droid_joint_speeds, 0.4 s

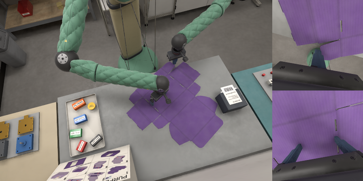R joints 56 46 -78 96 65 -79 40, 753 -256 865, 0 0 -100, 18 -98 0, 110. L joints 55 29 -85 110 55 -90 65, 599 -13 882, 2 1 -100, -25 -97 -2, 0. Torso joints 853. Base. Camera 1020 -512 1802, -39 16 -91, 53 84 -8

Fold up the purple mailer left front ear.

[0.00, 0.00, 0.00, 0.00, 0.00, 0.00, 0.00, 0.00, -0.03, -0.03, -0.16, 0.24, -0.86, -0.14, 0.53, 1.00, -0.001, 0.000, 0.000, 0.000]
